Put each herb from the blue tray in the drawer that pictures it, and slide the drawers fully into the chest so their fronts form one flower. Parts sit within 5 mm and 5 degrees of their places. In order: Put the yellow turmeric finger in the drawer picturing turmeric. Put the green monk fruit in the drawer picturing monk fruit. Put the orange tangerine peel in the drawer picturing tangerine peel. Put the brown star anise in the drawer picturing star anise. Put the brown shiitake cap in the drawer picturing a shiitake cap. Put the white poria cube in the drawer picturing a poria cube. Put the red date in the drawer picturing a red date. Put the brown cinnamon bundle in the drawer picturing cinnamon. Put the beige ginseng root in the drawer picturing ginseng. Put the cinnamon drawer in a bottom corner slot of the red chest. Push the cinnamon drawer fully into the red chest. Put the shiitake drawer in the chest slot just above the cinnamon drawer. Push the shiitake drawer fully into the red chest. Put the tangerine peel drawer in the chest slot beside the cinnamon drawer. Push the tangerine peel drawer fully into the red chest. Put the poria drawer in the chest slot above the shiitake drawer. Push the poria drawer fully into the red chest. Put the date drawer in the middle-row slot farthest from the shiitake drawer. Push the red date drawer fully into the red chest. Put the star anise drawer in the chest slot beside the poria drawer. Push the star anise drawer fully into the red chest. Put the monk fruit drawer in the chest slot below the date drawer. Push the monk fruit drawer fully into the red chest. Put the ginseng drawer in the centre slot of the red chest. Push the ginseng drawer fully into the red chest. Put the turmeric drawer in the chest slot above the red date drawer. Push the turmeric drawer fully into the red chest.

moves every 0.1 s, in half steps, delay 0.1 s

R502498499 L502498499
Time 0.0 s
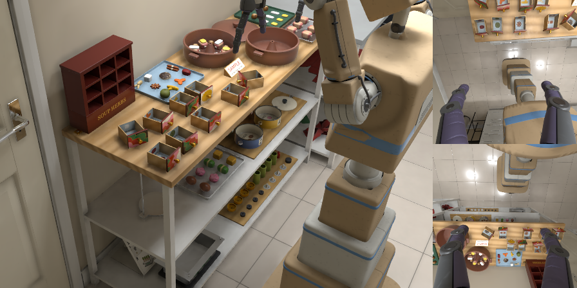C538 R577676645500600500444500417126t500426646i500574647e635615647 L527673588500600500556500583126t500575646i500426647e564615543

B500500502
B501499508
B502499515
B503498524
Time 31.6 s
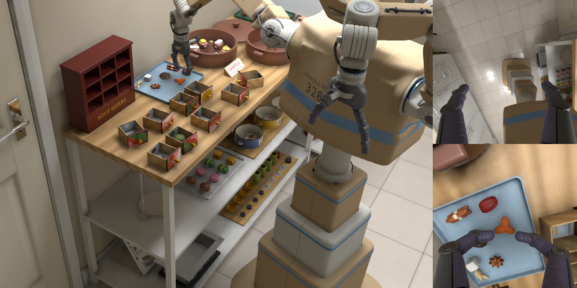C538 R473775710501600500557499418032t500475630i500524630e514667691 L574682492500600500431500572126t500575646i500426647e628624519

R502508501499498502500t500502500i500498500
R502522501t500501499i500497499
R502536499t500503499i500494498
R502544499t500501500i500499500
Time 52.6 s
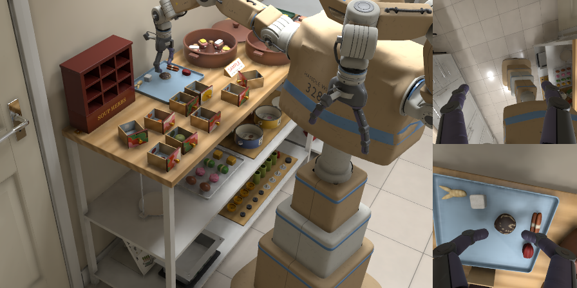C538 R455775717500600500542500591054t500465634i500535635e501678683 L574682492500600500431500572126t500575646i500426647e628624519

R504496499501506504500
R504494499504512509500
R502494501508518517500
R504494501510522519500
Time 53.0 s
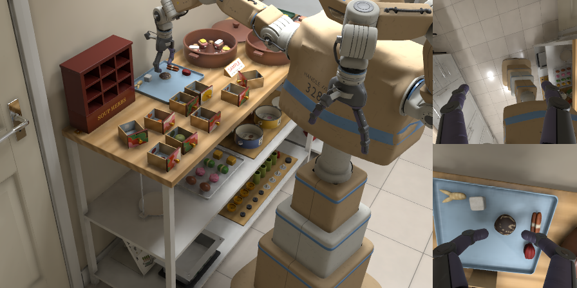C538 R455775717496600502547500588054t500465634i500535635e502677683 L574682492500600500431500572126t500575646i500426647e628624519

R504496501510520517500
R504496499507516512500
hold
hold
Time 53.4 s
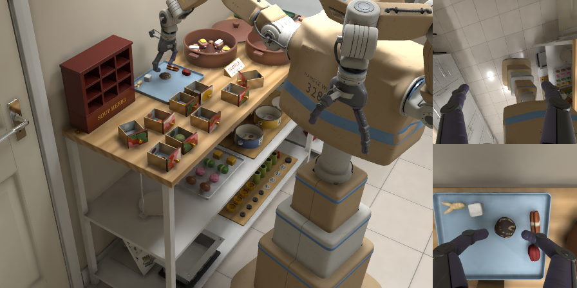C538 R455775717486599509558501581054t500465634i500535635e505671685 L574682492500600500431500572126t500575646i500426647e628624519

hold
hold
hold
R502498501499490498500
R502500501496478493500
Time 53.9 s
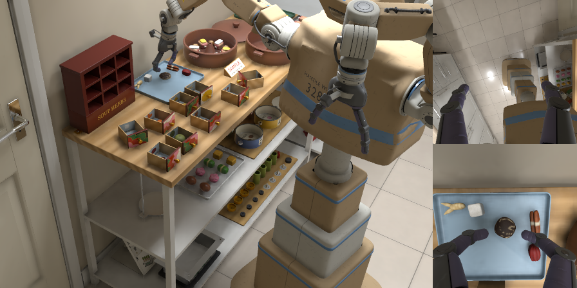C538 R455775717486599509558500582054t500465634i500535635e505670685 L574682492500600500431500572126t500575646i500426647e628624519

R502504501493466486500
R500508500492458481500
R500514500492462481500
R504522501495472486500
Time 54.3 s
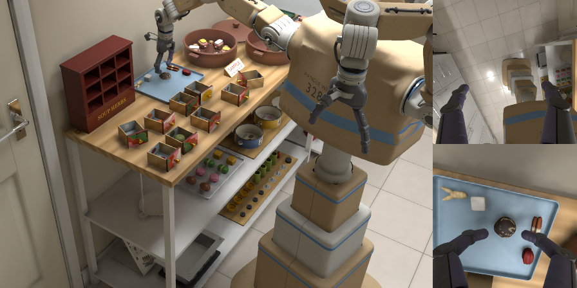C538 R454776717495600502536500593054t500465634i500535635e502676684 L574682492500600500431500572126t500575646i500426647e628624519

R506530500498486493500
R504536499
R504534499
R506526502
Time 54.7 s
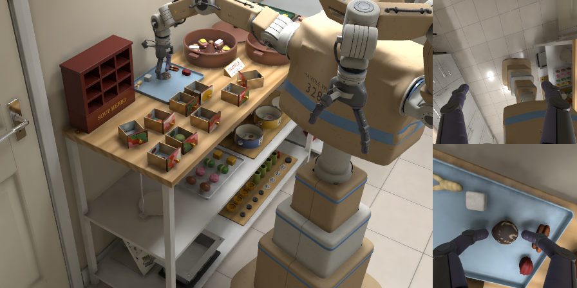C538 R455784717501600500527500596054t500465634i500535635e499686682 L574682492500600500431500572126t500575646i500426647e628624519

R504512499
hold
Ri500501502
hold
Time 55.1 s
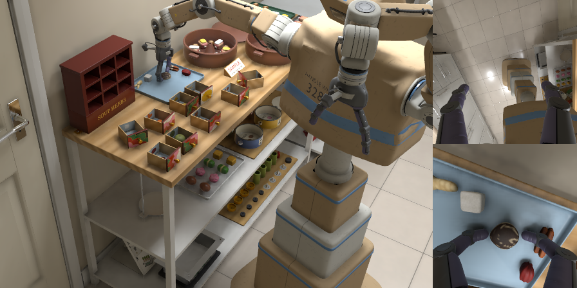C538 R455785717500600501527499596054t500465633i500535634e499689682 L574682492500600500431500572126t500575646i500426647e628624519

Rt500500501i500496497
Rt500512497i500488497
Ri500488497
Ri500490498
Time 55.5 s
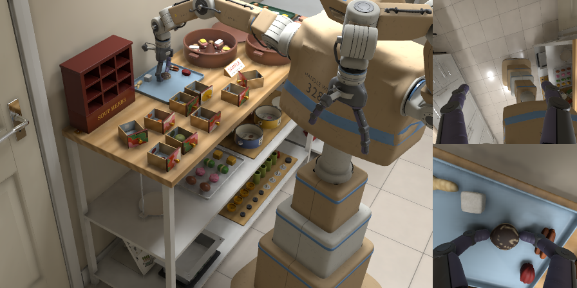C538 R454786717500600500527500596043t500470631i500530632e499690682 L574683492500600500431500572126t500575646i500426647e627624519

Rt500497501i500499499
Rt500499501i500495499
Rt500502500i500491497
R507496498i500492498
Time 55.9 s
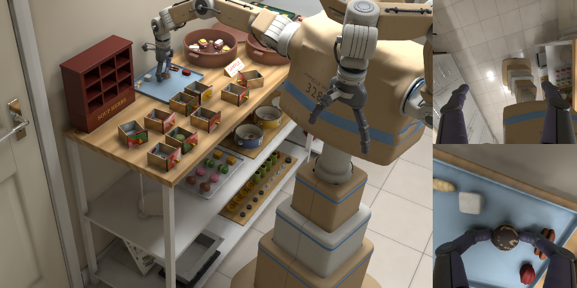C538 R454786718500600500527500596043t500470631i500529631e499690682 L574682492500600500431500572126t500575646i500426647e628624519

R507490498t500508496i500488495
R507478498t500509496
R505462497i500489496
R507442498t500506498i500492498
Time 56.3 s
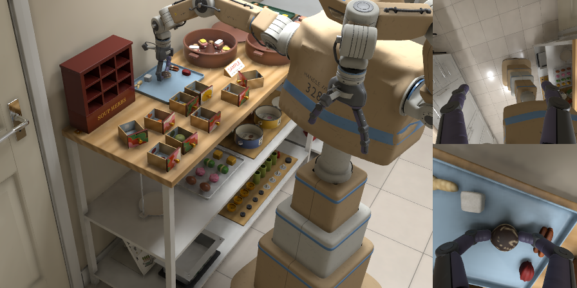C538 R454784718500600500527500596040t500471630i500527630e499688683 L574682492500600500431500572126t500575646i500426647e628624519

R511426497t500504499i500495499
R526426496
R544440497i500494498
R571466496500498500500i500492497
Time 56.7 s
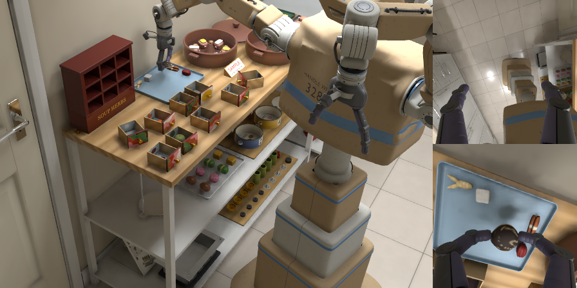C538 R457771717500600500527500596041t500471630i500528631e501676682 L574682492500600500431500572126t500575646i500426647e628624519

R595484494i500493498
R612494490t500504499i500494498
R619496488i500493498e549446511
R619498488t500505498i500492497e547456510
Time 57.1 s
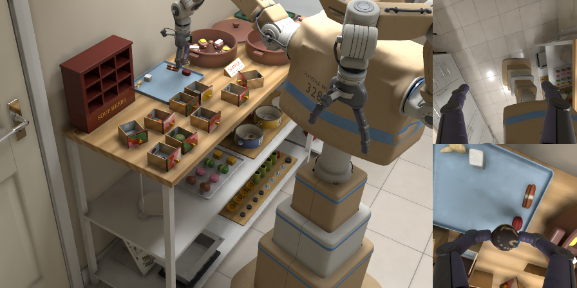C538 R476769715499600501527500596041t500471631i500528631e510661684 L574682492500600500431500572126t500575646i500426647e628624519

R621500488499498498500i500493498
R618498490
R620498490t500504499i500494498
R618498490500498500500
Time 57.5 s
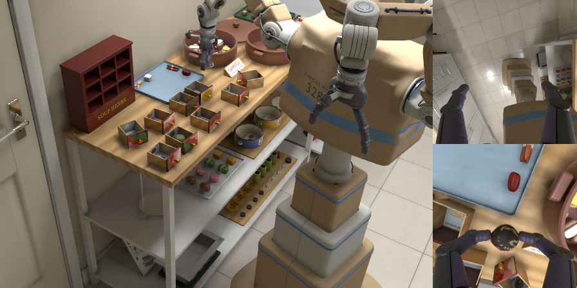C538 R500769713499600501526500597041t500471630i500528631e520652685 L574682492500600500431500572126t500575646i500426647e627624519

R618498490
R618496490499498498500
R617496489499498498500
R608500491
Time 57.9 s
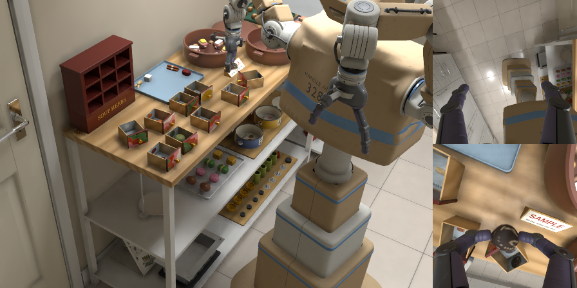C538 R525769711500600500525500597041t500470631i500528631e528647686 L574682492500600500431500572126t500575646i500426647e627624519

R595504492
R570510493e509514515
R542514497e494520515
R519512499e491516510
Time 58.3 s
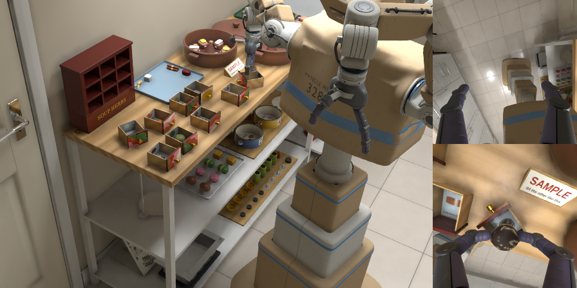C538 R541771709499600500524500597041t500470631i500528631e534647689 L574682492500600500431500572126t500575646i500426647e627625519

R508504500
hold
hold
hold
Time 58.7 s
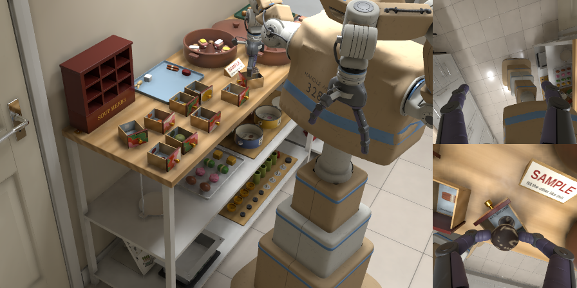C538 R543772709500600500524500597041t500470631i500528631e533649691 L574682492500600500431500572126t500575646i500426647e627624519

R502498501
hold
R499500502
hold
hold
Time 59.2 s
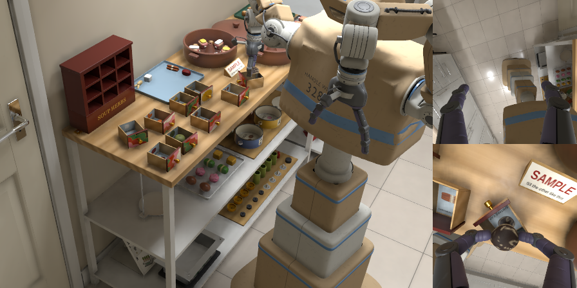C538 R542772709500600500524500597041t500470631i500528631e533649691 L574682492500600500431500572126t500575646i500426647e627624519

hold
R504506499
R504514499500498500500
R504518499
R504516499
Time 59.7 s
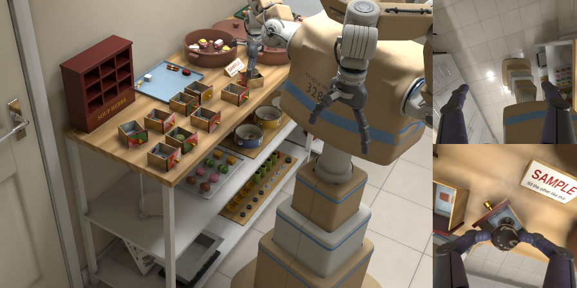C538 R542774709500600500524500597041t500470631i500528631e533651692 L574682492500600500431500572126t500575646i500426647e627624519

hold
hold
R502498499
hold
Rt500503499i500495499
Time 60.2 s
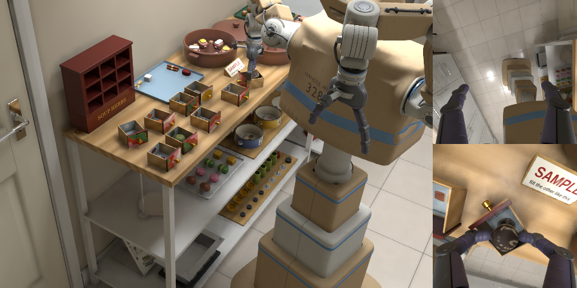C538 R543776709500600500523500597041t500470631i500528631e532653693 L574682492500600500431500572126t500575646i500426647e627624519

Rt500501500i500498500
Rt500499500i500501500
Rt500497500i500503500
Rt500496501i500504500
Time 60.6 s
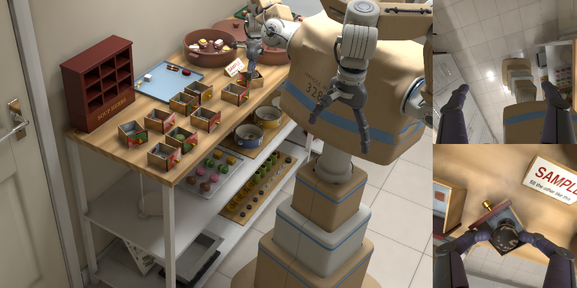C538 R543776709500600500523500597043t500469631i500530631e532653693 L574682492500600500431500572126t500575646i500426647e627624519

hold
R502496501t500497501
R502484501t500497501i500503501
R502470501t500497501
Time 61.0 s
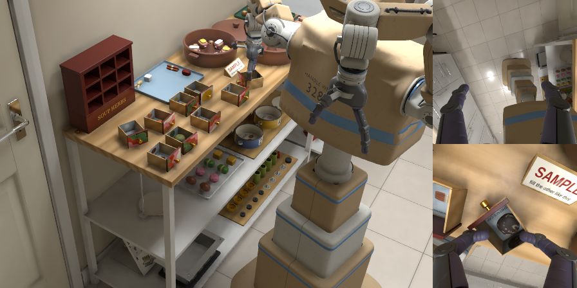C538 R543776709500600500523500597049t500466631i500532631e532653693 L574682492500600500431500572126t500575646i500426647e627624519

R504460499t500499500
R504460499t500501500i500499500
R502472501i500499500
R502488501
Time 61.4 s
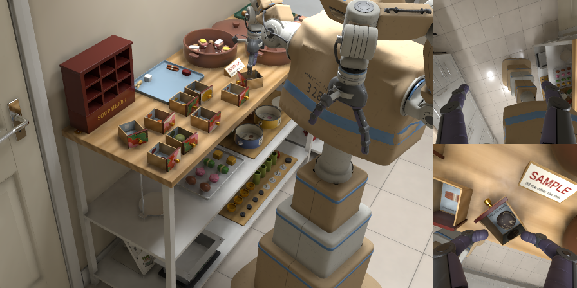C538 R543769709500600501523499597051t500465632i500533632e533647689 L574682492500600500431500572126t500575646i500426647e627624519

hold
hold
Rt500501499 B501500500
B507499500
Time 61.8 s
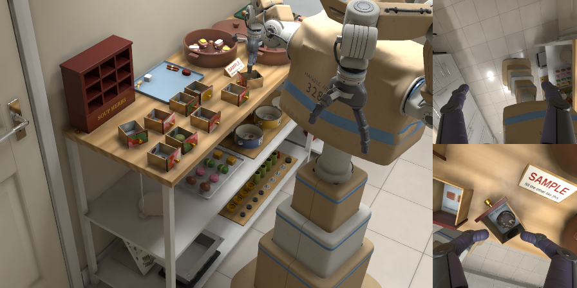C538 R543768709500600500523500597050t500466632i500533632e533646688 L574682492500600500431500572126t500575646i500426647e627624519

B517497499
B529495497
B538493495
B543492495
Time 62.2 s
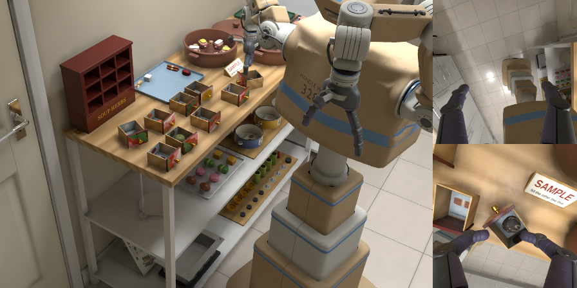C538 R537768705500600500524500597049t500467631i500533632e528646685 L567682489500600500431500573126t500575646i500426647e622624516

B539493496
B533495496
R510496503499500502500 B523496497
B512498499
